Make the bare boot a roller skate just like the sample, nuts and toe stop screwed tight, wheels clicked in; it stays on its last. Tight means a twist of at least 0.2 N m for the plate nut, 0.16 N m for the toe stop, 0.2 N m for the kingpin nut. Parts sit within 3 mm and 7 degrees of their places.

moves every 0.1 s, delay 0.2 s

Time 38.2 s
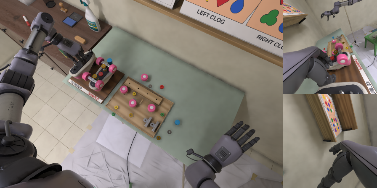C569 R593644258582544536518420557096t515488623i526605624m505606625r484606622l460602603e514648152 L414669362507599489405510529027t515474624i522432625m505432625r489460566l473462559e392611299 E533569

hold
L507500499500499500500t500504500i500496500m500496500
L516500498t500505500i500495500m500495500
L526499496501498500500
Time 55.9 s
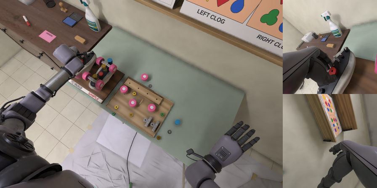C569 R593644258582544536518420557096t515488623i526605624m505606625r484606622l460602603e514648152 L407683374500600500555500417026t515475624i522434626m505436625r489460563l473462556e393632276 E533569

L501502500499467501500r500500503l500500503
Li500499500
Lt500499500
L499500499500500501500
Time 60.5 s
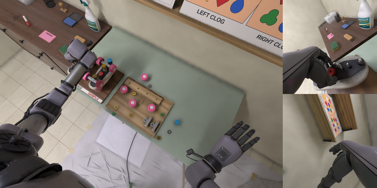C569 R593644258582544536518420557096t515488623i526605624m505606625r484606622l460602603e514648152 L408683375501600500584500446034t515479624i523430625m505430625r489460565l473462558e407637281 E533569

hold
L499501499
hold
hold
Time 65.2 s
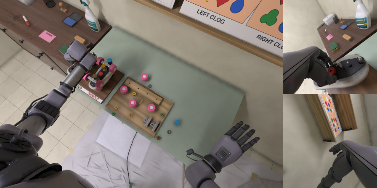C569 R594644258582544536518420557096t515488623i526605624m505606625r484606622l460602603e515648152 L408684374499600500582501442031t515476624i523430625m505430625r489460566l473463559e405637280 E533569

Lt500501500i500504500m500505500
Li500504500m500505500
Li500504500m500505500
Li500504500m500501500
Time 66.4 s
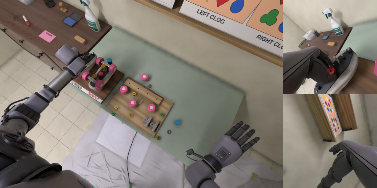C569 R594644258582544536518420557096t515488623i526605624m505606625r484606622l460602603e515648152 L408684374499600499526499403019t515473624i522439625m505440625r489460564l473463557e383625274 E533569

L500499500501513499500i499509497l500500498
L500499501t500484495m500507497r500500497l500500498
Lt500487497i499507498m500505498l500499498
Lr500499497l500499498
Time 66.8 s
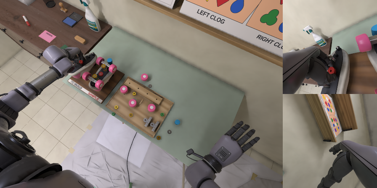C569 R594644258582544536518420557096t515488623i526605624m505606625r484606622l460602603e515648152 L408684374500600500490500401019t516473625i522439625m505440625r489460560l473463555e377618274 E533569

Ll500499498
Ll500499498
L500499501r500499499
hold
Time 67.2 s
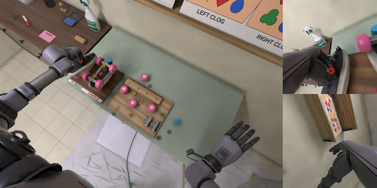C569 R594644258582544536518420557096t515488623i526605624m505606625r484606622l460602603e514648152 L408684374500600500490500400019t515474625i522439625m505440625r488459557l473461552e377618274 E533569

hold
L500498501t500492498i500504499m500503499l500499500
L500497501500498500500t500499500i500501500m500501500l500499500
L500495501500492500500t500501500i500499500m500499500l500501500
L500495501500485500500l500501500
L500498500499474500500t500500499i500499500m500499500
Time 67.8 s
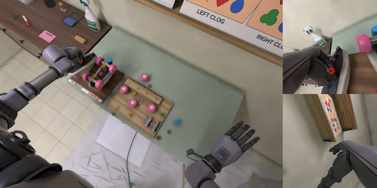C569 R593644258582544536518420557096t515488623i526605624m505606625r484606622l460602603e514648152 L408683374500600500493500400021t515475625i522438626m505439626r488458556l472460551e377618274 E533569

L500501501499465500500t501500500i500498500m500498500
L500503501500461500500t500504500i500496500m500496500
L500503500500460501500t500505500i501493500m500491500r500501504l500501503
L500503500500460501500t500503500r500502506l500501505
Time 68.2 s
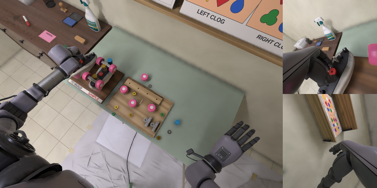C569 R594644258582544536518420557096t515488623i526605624m505606625r484606622l460602603e514648152 L408682374501600499535499406024t515476625i522437625m505438625r488458556l473461551e388629275 E533569

L500503500500462501500t500499500i500496500r500502506
L500502499499477501500t500497500i500498500r500501505l500500505
L500501499r500500504
hold
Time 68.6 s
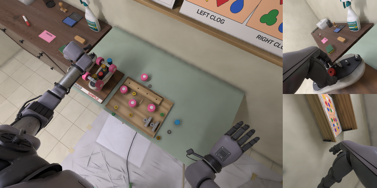C569 R594644258582544536518420557096t515488623i526605624m505606625r484606622l460602603e514648152 L408683374501600500579499439034t515479625i523430625m505430625r489460563l473462556e404636280 E533569

Ll500500501
hold
hold
hold
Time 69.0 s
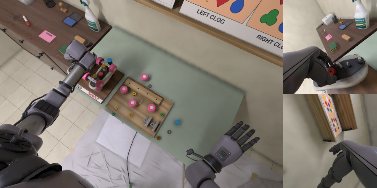C569 R594644258582544536518420557096t515488623i526605624m505606625r484606622l460602603e514648152 L408683374500600500581500441033t515477625i523430625m505430625r489460566l473462559e405636280 E533569

hold
L500501500
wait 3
L499500499t500496500i500504500m500504500
L499500498500503500500t500494500i500505500m500505500
L500500499500519500500i500505500m500505500
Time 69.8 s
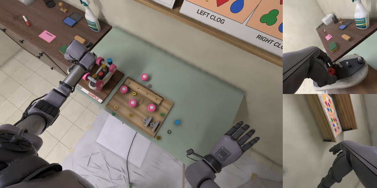C569 R594644258582544536518420557096t515488623i526605624m505606625r484606622l460602603e515648152 L408684374500600500581500441033t515477625i523430625m505430625r489460566l473462559e405636280 E533569

L500500500501536500500t499500500i499505500m500505500
L499499500501544500500i500505500m500505500
L499499500500545500500i499505500m500505500
L501499500500546499500m500506500
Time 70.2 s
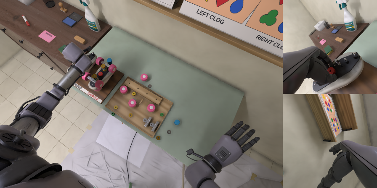C569 R593644258582544536518420557096t515488623i526605624m505606625r484606622l460602603e515648152 L407684374500600500555500416024t515475625i522436626m505436626r489460566l473462559e391631274 E533569

L502500500501543499500i500500499m500506500
L500499500501527499500t500493499i500503499m500502499
Lt501486497i499506498m500503498r500500498l500500499
L501500500500502499500t502482495i499509497m500505496r500500497l500500497
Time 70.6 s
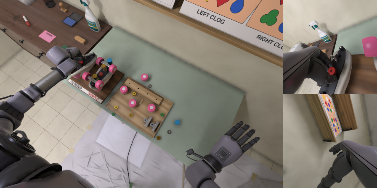C569 R593644258582544536518420557096t515488623i526605624m505606625r484606622l460602603e515648152 L407684374499600500494500400021t515476625i522438625m505442626r489460566l473462559e377619274 E533569

L501500500t502487497i499508498m500505497
Lt502487497i499509498m500506497r500500497
Lr500500497l500500498
Lm500505498l500500498
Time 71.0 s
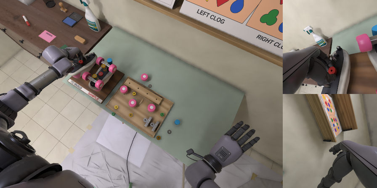C569 R593644258582544536518420557096t515488623i526605624m505606625r484606622l460602603e515648152 L408684374500600500491500400018t515473624i522439625m505442625r489460563l473462556e377618274 E533569

L501500500r500500497l500500498
Ll500499498
Lr500499497l500499498
hold
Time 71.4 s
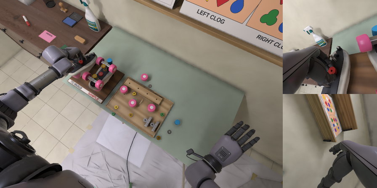C569 R593644258582544536518420557096t515488623i526605624m505606625r484606622l460602603e515648152 L408684374500600500491500400018t515473625i522439626m505442625r489460559l473462554e377618274 E533569

Ll500499498
Lr500499499
L501500499t501493499i500504499m500502499
L501499499500498500500t500499500i500501500m500501500r500500501l500501501
L501497500500494500500t500501500i500499500m500499500r500501501
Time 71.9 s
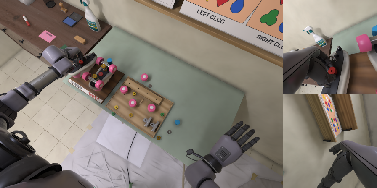C569 R593644258582544536518420557096t515488623i526605624m505606625r484606622l460602603e515648152 L408684374500600500491500400018t515473625i522439626m505442625r488459557l472460551e377618274 E533569

L501496500500489500500
L500497500500480500500t500500499i500499500m500499500
L499499501499470500500t500500499i500498500m500498500
L500501501499463500500t501504500i500495500m500495500l500500501
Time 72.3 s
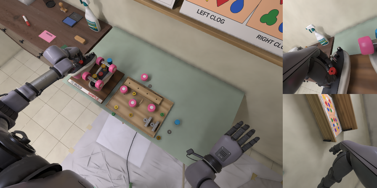C569 R593644258582544536518420557096t515488623i526605624m505606625r484606622l460602603e514648152 L408682374500600501504501400022t514476625i522438626m505440625r488459558l473461552e379621273 E533569

L500502501500461501500t501506500i501491500m500490500r500501504l500501503
L500503500500461501500t502505500i501493499r500501506l500501505
L500503500500461501500t500501500r500501506l500501505
L500502500500470501500t500497500i500499500m500498500r500500504
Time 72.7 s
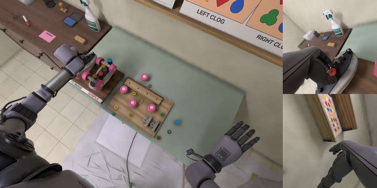C569 R594644258582544536518420557096t515488623i526605624m505606625r484606622l460602603e514648152 L408683374501600500556500417033t515480625i522431626m505433625r489460560l473462554e395633276 E533569

L500501500499485501500t500496500r500499503l500500502
Lt500496500
Li500501500
hold
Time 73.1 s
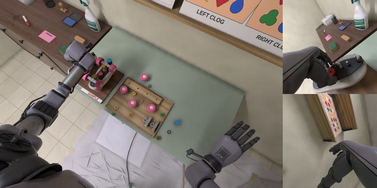C569 R593644258582544536518420557096t515488623i526605624m505606625r484606622l460602603e514648152 L408683374500600500581500441034t515478624i523429626m505430625r489460565l473463559e404636279 E533569

L501500500
L501500499
L501500498
hold
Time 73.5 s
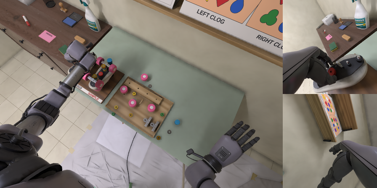C569 R593644258582544536518420557096t515488623i526605624m505606625r484606622l460602603e514648152 L408683374500600500581500441033t515477625i523430626m505430625r489460566l473463559e405637279 E533569

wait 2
Lt500496500i500505500m500503500
Lt500495500i499506500m500505500
Lt500495500i499506500m500505500
Lt500500499i499507500m500505500
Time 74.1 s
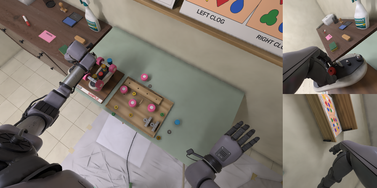C569 R594644258582544536518420557096t515488623i526605624m505606625r484606622l460602603e515648152 L408684373500600500581500441029t515475625i522432626m505431625r489460566l473463559e404637279 E533569

Lt500501500i499506500m500505500
Li499507500m500505500
Li500501499m500505500
Lm500505500
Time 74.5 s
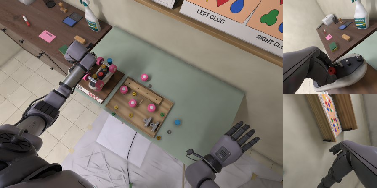C569 R593644259582544536518420557096t515488623i526605624m505606625r484606622l460602603e514648152 L408683373500600500581500441023t515476625i522438626m505438625r489460566l473463559e404637279 E533569

L500500500500510500500t500493499i499506498m500501499
L500500500500527500500t501487497i499510498m500503498r500500498l500500499
L500500500500539500500t501485496i499511498m500505497r500500497l500500497
L501500500500542499500t501484496i499511497m500506497
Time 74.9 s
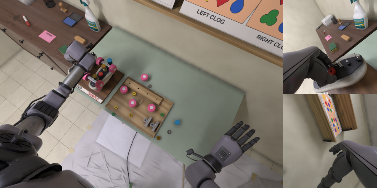C569 R594644259582544536518420557096t515488623i526605624m505606625r484606622l460602603e515648152 L408683374500600500573500432021t515476625i522440626m505440626r489460566l473463559e399635277 E533569

L501500499500543499500t501482495i499511496m500506497r500500497
L500500499501542499500t501481495i499512496m500507497r500500497l500500498
L500500499501533499500l500500498
L499499500500515500500r500500497l500500498
